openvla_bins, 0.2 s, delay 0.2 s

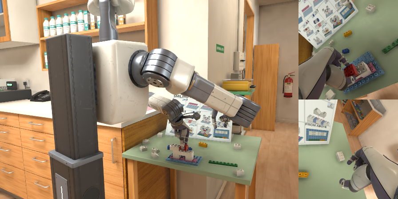R 377 138 1165, 3 99 13, 94 -7 32, 28, tips 15 17 124, 15 76 125, 7 44 74, -10 40 66, -21 39 60. L 169 223 1065, 3 99 13, -46 13 -88, 14, tips 16 -27 124, 15 -66 125, 6 -45 63, -10 -43 56, -22 -41 51. Base. Camera 447, -3 -99 -14

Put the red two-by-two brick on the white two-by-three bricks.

128 128 128 128 128 128 74 128 128 128 128 128 128 128 128 128 128 128 128 128 128 128 126 129 129 128 128 128 0 128 128 128 128 128 128 128 128 128 128 128 128 128 128 128 128 128 128
